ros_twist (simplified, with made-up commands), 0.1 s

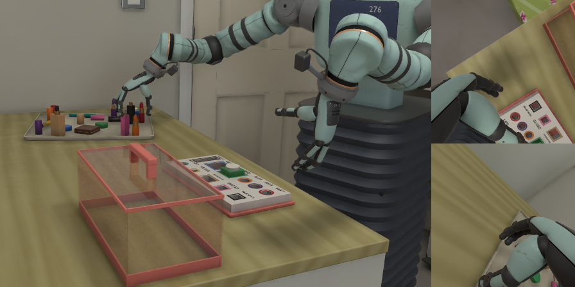R 467 -460 887, -1 1 -100, 79 -61 -1, 60, tips 13 3 105, 20 76 105, 5 76 105. L 633 145 966, -8 -87 -49, -4 -48 87, 81, tips 13 10 103, 18 -89 104, 3 -90 105. Base. Camera 1371 611 1195, -73 -63 -27, -66 75 4

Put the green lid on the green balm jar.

right_twist: {linear: {x: -0.035, y: -0.235, z: 0.010}, angular: {x: -0.03, y: -0.02, z: -0.22}}
right_gripper: {position: 0.060}
right_thumb: {thumb_x: 0.000, thumb_y: 0.000, thumb_z: 0.000}
right_index: {index_x: 0.000, index_y: 0.000, index_z: 0.000}
right_middle: {middle_x: 0.000, middle_y: 0.000, middle_z: 0.000}
left_twist: {linear: {x: 0.000, y: 0.000, z: 0.000}, angular: {x: 0.00, y: 0.00, z: 0.00}}
left_gripper: {position: 0.081}
left_thumb: {thumb_x: 0.000, thumb_y: 0.000, thumb_z: 0.000}
left_index: {index_x: 0.000, index_y: 0.000, index_z: 0.000}
left_middle: {middle_x: 0.000, middle_y: 0.000, middle_z: 0.000}
cmd_vel: {linear: {x: 0.000, y: 0.000}, angular: {z: 0.00}}
